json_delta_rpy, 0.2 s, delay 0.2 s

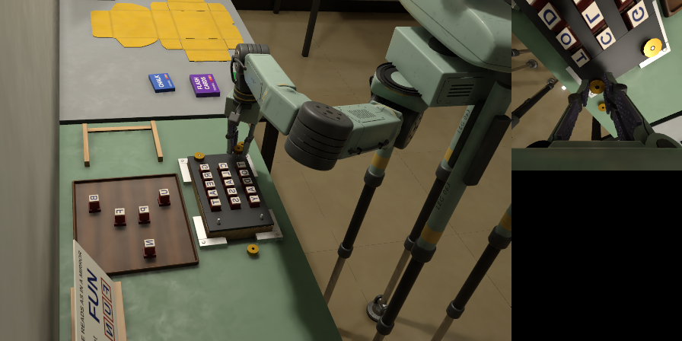R 519 -165 74, 0 0 -100, 81 -59 0, 23. Base. Camera 881 838 879, -30 -71 -63, -95 28 14

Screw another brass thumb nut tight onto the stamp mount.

{"arm": {"position": {"x": 0.0, "y": 0.2, "z": -2.8}, "grip": 0.13}}
